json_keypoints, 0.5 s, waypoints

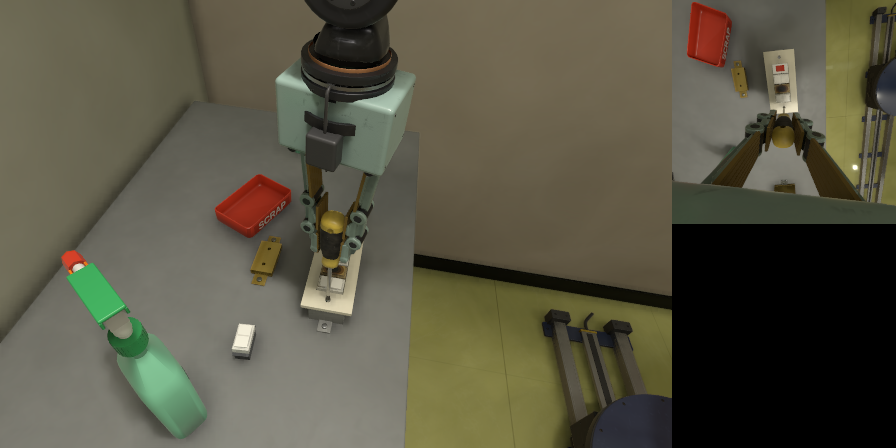R 945 -44 209, 1 1 -100, -97 23 -1, 31. Base. Camera 903 312 631, 8 -67 -74, -98 -17 5
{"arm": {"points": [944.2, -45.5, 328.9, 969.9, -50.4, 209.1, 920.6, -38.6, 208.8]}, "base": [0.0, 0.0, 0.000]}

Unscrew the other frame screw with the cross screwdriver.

{"arm": {"points": [946.3, -44.6, 327.1, 957.5, -42.7, 207.2, 937.7, -46.2, 207.0]}}
